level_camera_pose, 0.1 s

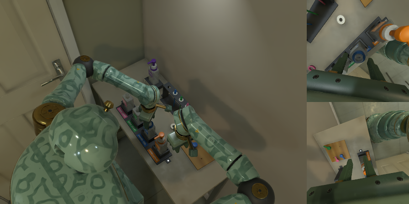R 103 925 433, 1 100 1, -87 1 -49, 30. L -23 1059 627, 0 100 0, -39 0 -92, 55. Base. Camera 2025, 0 82 57, 100 1 0
R526731358501600501413501451030 L494765407500600500461500408055 B500500500

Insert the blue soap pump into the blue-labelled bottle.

R526722358501600501413501451030 L497757410500600500472500404055
